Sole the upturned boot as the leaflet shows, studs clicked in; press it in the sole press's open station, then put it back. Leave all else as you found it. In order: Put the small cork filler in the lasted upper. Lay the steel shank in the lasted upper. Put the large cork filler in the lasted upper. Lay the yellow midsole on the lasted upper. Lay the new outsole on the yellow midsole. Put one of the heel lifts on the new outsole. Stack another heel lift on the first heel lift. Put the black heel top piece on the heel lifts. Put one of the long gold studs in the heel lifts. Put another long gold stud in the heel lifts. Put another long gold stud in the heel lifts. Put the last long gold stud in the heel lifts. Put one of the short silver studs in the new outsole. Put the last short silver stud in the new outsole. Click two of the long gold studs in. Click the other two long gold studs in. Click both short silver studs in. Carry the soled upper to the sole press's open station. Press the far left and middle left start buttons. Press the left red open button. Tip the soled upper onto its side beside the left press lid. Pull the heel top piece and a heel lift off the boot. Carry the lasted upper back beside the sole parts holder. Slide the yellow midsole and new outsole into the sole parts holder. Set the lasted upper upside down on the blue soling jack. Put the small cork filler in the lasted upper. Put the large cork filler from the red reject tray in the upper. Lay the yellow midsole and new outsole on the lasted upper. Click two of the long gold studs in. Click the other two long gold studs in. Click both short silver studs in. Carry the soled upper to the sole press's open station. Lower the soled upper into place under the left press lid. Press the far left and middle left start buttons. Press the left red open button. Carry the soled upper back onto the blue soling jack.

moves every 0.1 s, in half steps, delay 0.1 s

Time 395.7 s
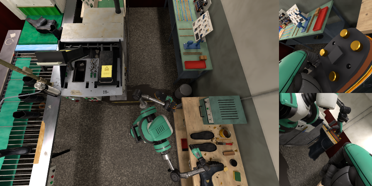C574 R642822191497587550445457572000t521544580i517548625m507544574r490540566l478538560e598835118 L592826316490599510431500427080t517498625i521403626m504403625r487401622l472406607e500783326

B506488415
B507488417
B507489421
B506490425
B505490431
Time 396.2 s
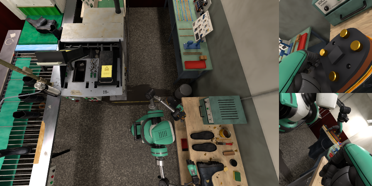C574 R630822156512587548468457585000t521544580i517548625m507544574r490540566l478538560e567835100 L619826290493599512413500451080t517498625i521403626m504403625r487401622l472406607e535783327

B505491437
B505492445
B504494453
B504495462
B503496472
